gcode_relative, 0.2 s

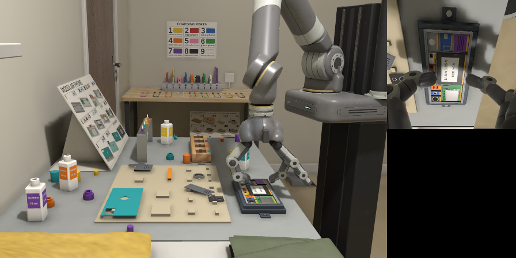R 460 340 46, -3 1 -100, -96 26 3, 49, tips 0 -37 159, 30 116 164, 0 35 162, -30 117 163. Camera 914 1213 407, -29 -93 -23, -96 29 2

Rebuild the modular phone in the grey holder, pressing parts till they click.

G91 G1 X-0.2 Y0.5 Z4.6 A0.0 B0.0 C0.0 S49.0
M100 (index) 0.0 3.3 -1.9
M100 (ring) 0.0 1.3 -1.9
